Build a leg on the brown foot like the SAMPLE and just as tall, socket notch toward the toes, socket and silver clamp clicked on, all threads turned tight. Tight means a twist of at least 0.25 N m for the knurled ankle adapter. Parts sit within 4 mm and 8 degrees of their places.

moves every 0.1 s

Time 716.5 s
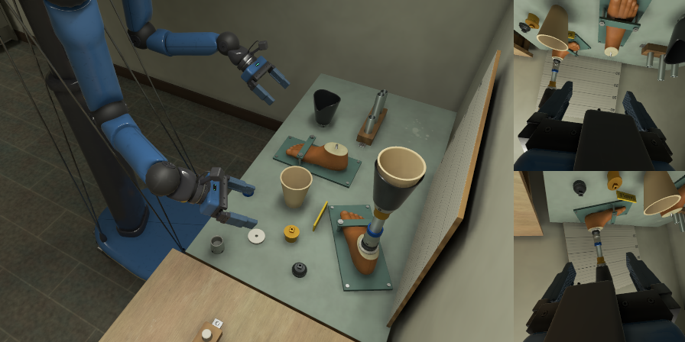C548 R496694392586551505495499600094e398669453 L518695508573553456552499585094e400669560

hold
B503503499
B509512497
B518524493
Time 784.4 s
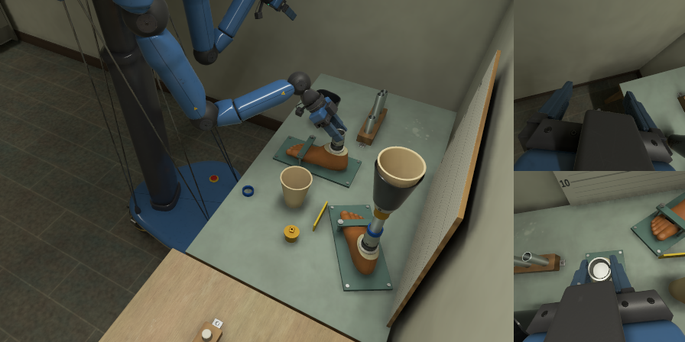C548 R570724489565570471459500409038e456700488 L530693650557571542559500419094e448704590

R499505500
R499508500500500500500
R500510500
R500513500
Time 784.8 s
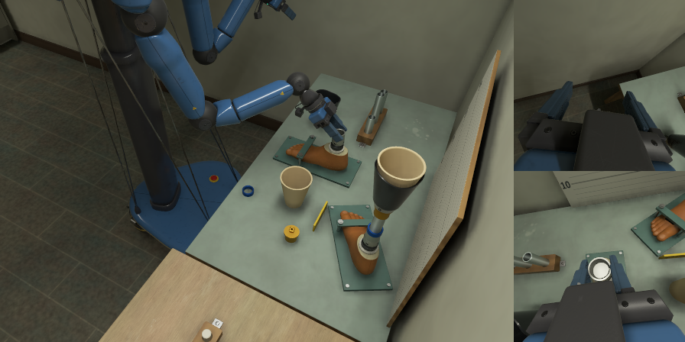C548 R570724489566569471459500409038e456700488 L530693650557571542559500419094e448704590

R500515500
R500517500
R500519499
R499521499
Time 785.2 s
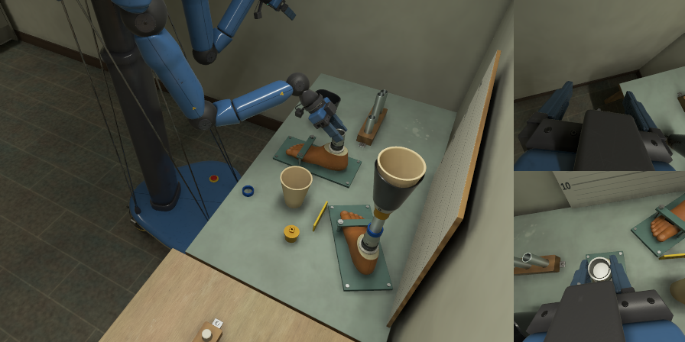C548 R570724489567568470459500409038e456700488 L529693650557571542559500419094e448704590

R499523499
R499526500
R501502499501500502500
hold
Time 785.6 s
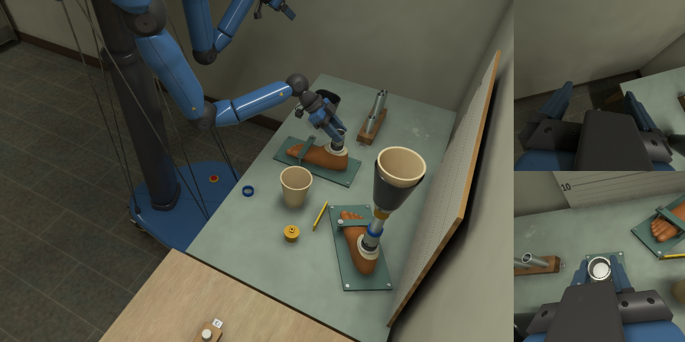C548 R570724489567568470459500409038e455700488 L530693650557571542559500420094e448704590

R501501500
L499499500
hold
hold
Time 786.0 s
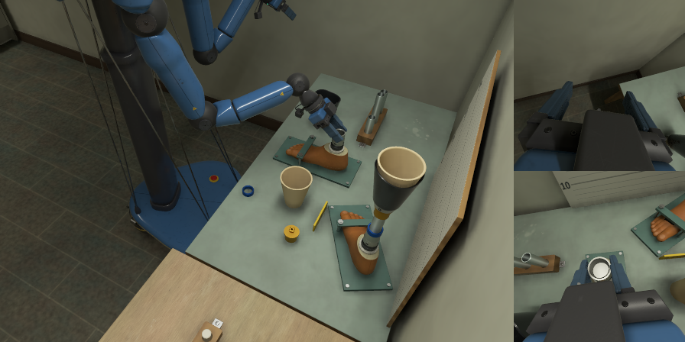C548 R570724489567568470459500409038e455700488 L530693650557571542559500420094e448704590

R499498500501499503500
R499496500
R499495500
hold
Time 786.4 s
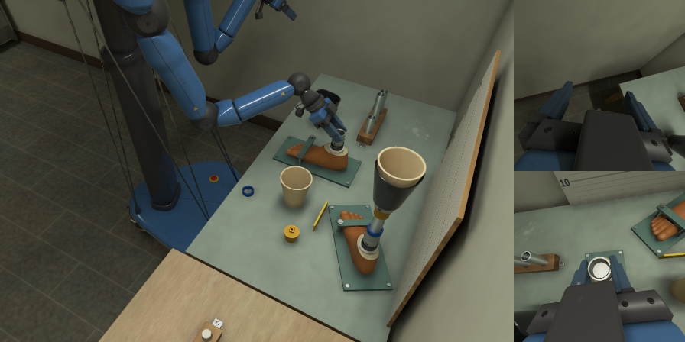C548 R570724489565570471459500409038e456700488 L531693650557571542559500420094e448704590

hold
R499498500500500500500
hold
hold
hold
R499499500
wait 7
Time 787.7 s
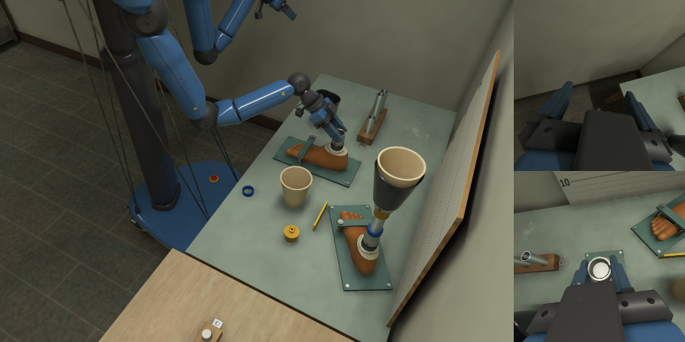C548 R570724489565570471459500409038e456700488 L530693650557571542559500419094e448704590

R500499500500500500519 L508503491500503500460
R498498500 L518508482500507499460
R492489503 L527511473501510499460
R484480505500500500540 L532513466501512499460
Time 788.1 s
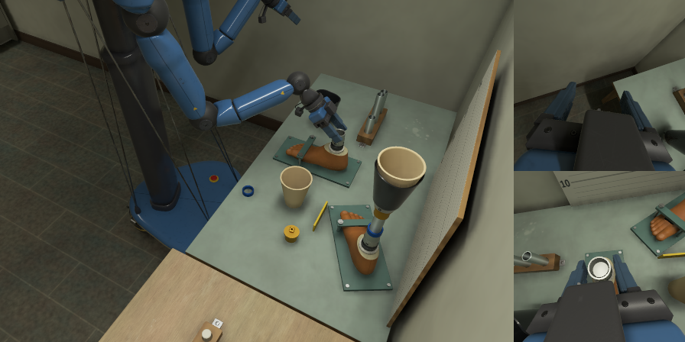C548 R569722489565570471459500409056e455700488 L538697643561570537552500415076e447704589

R476477497500501500538 L535515462500513499500
R472478486 L536516461500513499500
R471480474500501501500 L537515461500514499500
R471483465500501501500 L537515461500514498500
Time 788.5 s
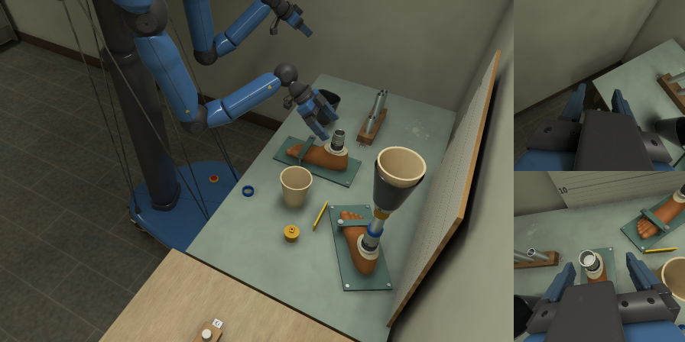C548 R557712484565570470458500409094e447702485 L553703626567570525534500406050e449704589

R473486459500502500500 L537515461500513498500
R475490456500502500500 L537515461500513499500
R478493454500502501500 L537515461500514499500
R481495453500502501500 L536516461500514498500
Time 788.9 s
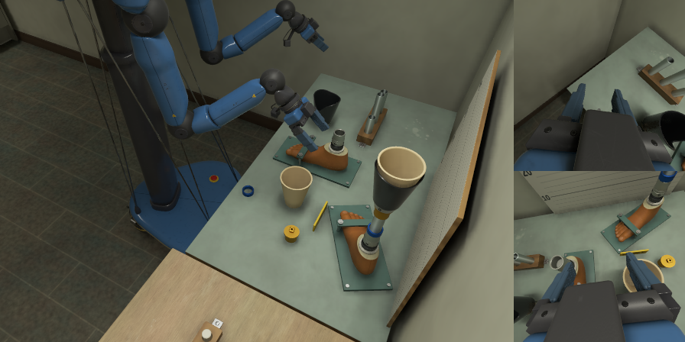C548 R546708465564570469456500410094e439704481 L570710609572568511515500401050e456704590

R483497452500502500500 L536516461500513498500
R483498452500502500500 L536515461500513499500
R484499451500503500500 L536515461500513499500
R485500452 L536516462499513498500
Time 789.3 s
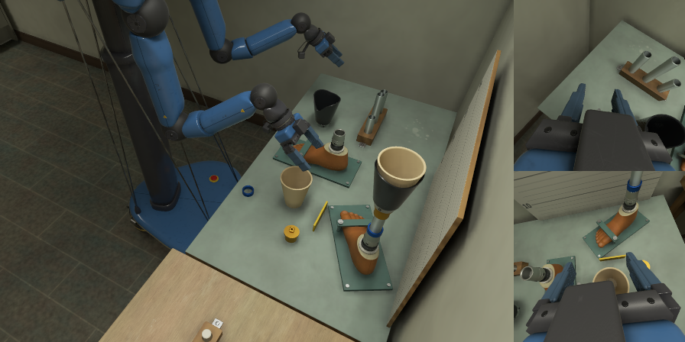C548 R539707444563571468454501411094e435704480 L585718592574567497495500400050e466702589

R486500455 L536516462499513498500
R487499460500501500500 L536516462500513499500
R490498471 L536516463500513499500
R493499483 L536517464499514499500
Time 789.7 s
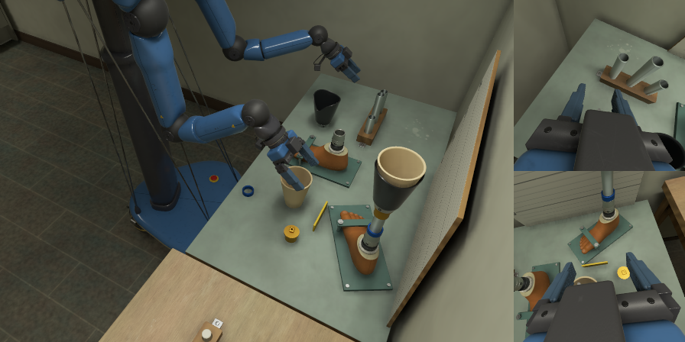C548 R534706427563571467453501412094e435704478 L601725576573566482476500403050e479698587

R497499492499501500500 L534518467499513499500
L531517472500511499500
L523513482500508499500
L514509490500505499500
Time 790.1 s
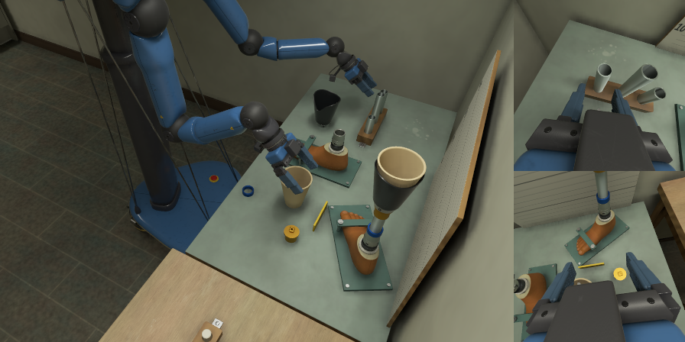C548 R533706425562571466452500412094e435704478 L614733564570565470461500408050e493691585

R499500501 L506504496
L502500499
hold
hold
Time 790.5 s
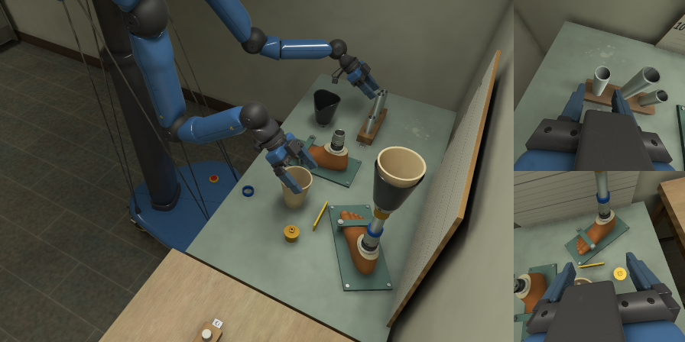C548 R533706425562570466452500412094e435704478 L616734562570564469459500409050e495689585

L506506498
L512512494
L517514492
L517514493
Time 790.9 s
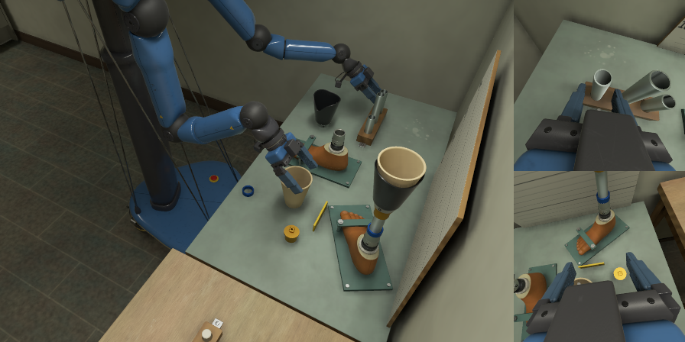C548 R533706425562570466452500412094e435704478 L620738560570564469459500409050e501685584

L512510495
L505505497
L501501499
L500500500
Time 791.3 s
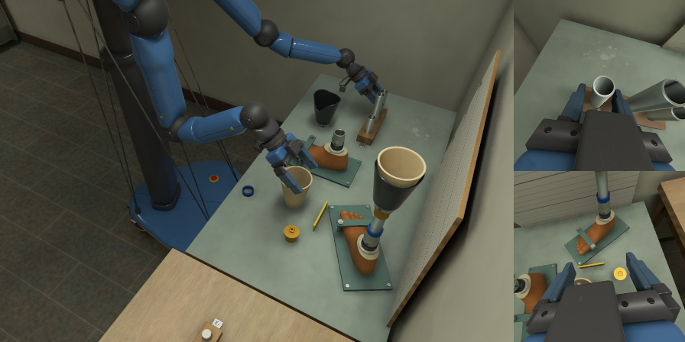C548 R533706425562571466452500412094e435704478 L624741559570564469459500409050e506681583

hold
L500500500499500500460
L500500500499500500460
L500500500500500500460
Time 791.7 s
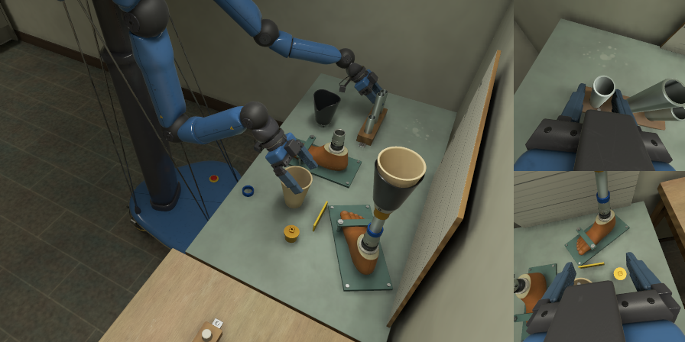C548 R533706425562571466452500412094e435704478 L624742559570564468459500409047e507680583

L500499500500500500460
L499499500500500500467
hold
L500497500
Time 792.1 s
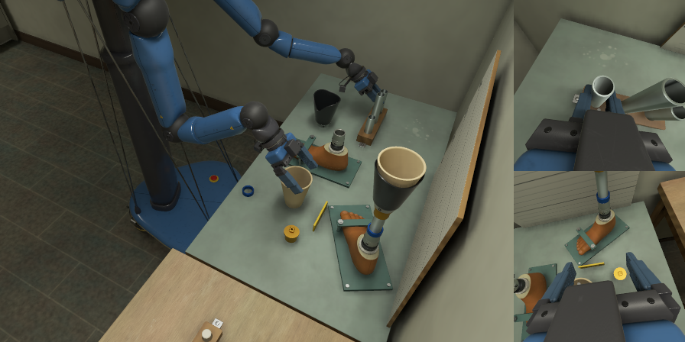C548 R533706425562571466452500412094e435704478 L624742559570564468459500409029e506681583

L500486500
L499474500
L492463503
L483456505
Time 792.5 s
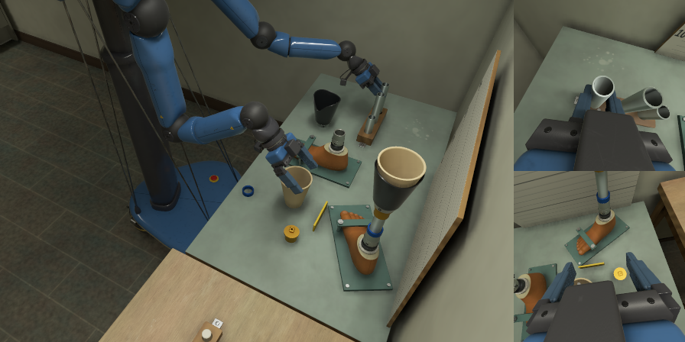C548 R533706425562571466452500412094e435704478 L623731559570564469459500409029e502684584

L473457501500501500500
L465459492
L463463481500502500500
L464467472500503500500
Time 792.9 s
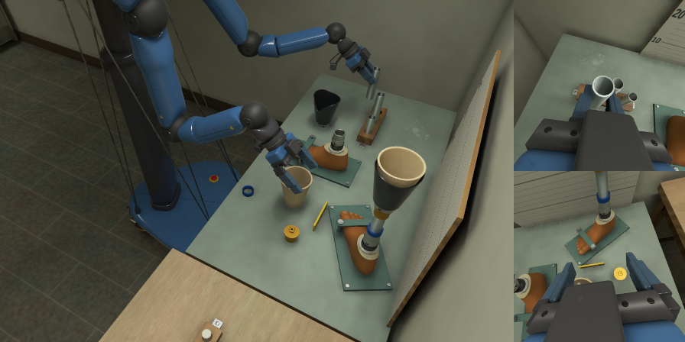C548 R533706425562570466452500412094e435704478 L609714556569564468458500409029e490692583

L466470466500503500500
L468473462500503500500
L470476458500503500500
L471478455499503500500
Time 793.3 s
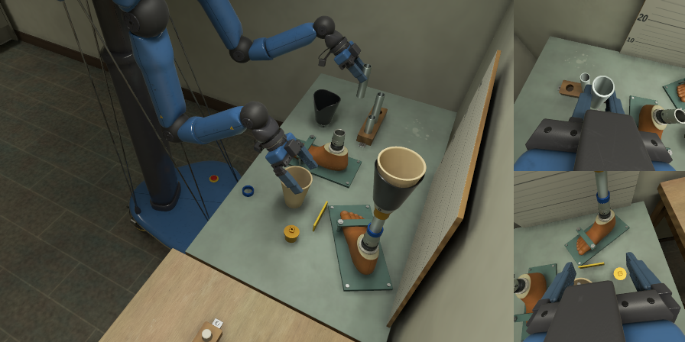C548 R533706425562570466452500412094e435704478 L595702540568564465454500411029e483695578

L472481453499504500500
L473483452500504500500
L474486452500503500500
L474489451500503500500
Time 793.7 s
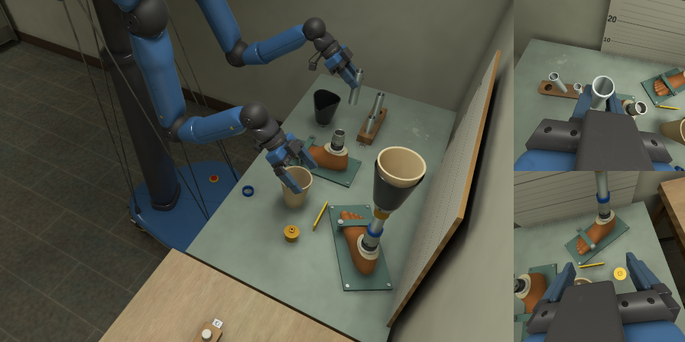C548 R533706425562571466452500412094e435704478 L583694520566564462450500413029e481695571

L475493449500504500500
L476498449500504500500
L477504452499504500500
L479509458499503500500
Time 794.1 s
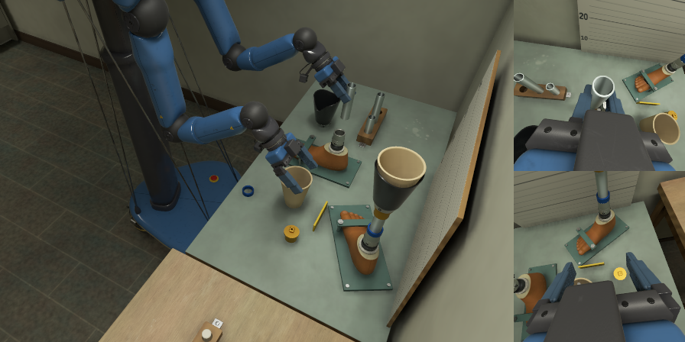C548 R533706425562571466452500412094e435704478 L572693498564564458446500416029e478694564

L486512472500502500500
L493511486
L498507496
hold
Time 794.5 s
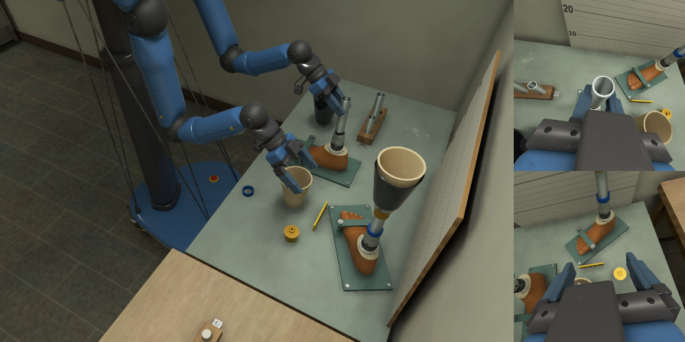C548 R533706425562571466452500412094e435704478 L568698489564564457444500417029e476695561

hold
hold
hold
L500501500
L500503499
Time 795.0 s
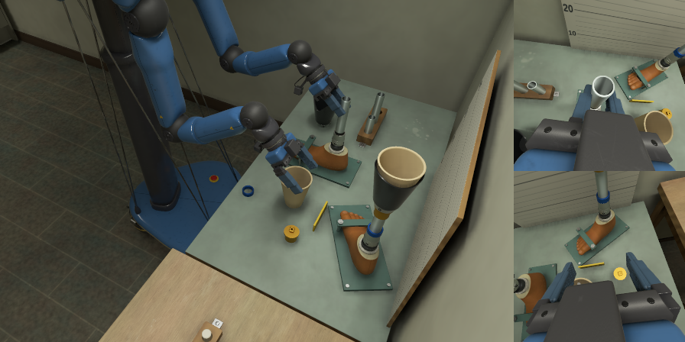C548 R533706425562570466452500412094e435704478 L569698489563564457444500417029e476695561

L499505500
L499505500
L500505500
L500504500
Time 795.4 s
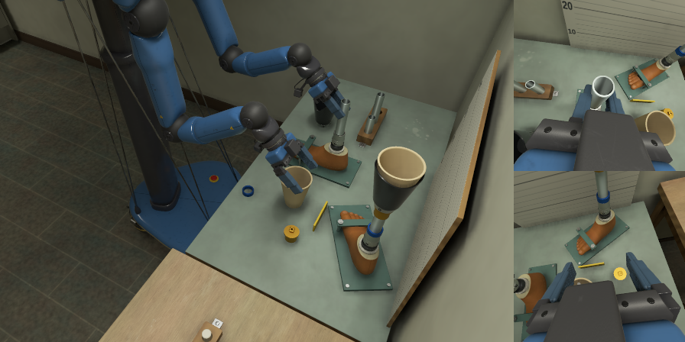C548 R533706425562571466452500412094e435704478 L569701489563564457444500417029e476695562

L500504500
L499506500
L499506500500501501500
L499505500
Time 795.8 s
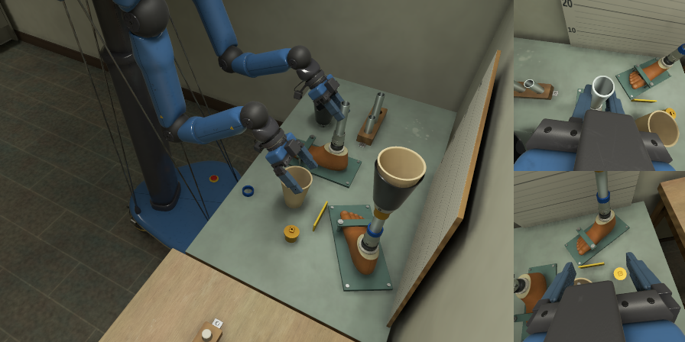C548 R533706425562571466452500412094e435704478 L569703489563564457444500417029e475695563

L499504500
L499504500
L499504500
L499504500
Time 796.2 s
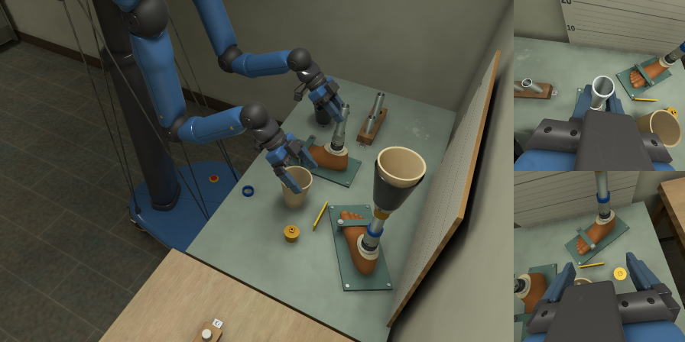C548 R533706425562571466452500412094e435704478 L569705489563564457444500417029e475696563

L499504500
L499505500
hold
hold
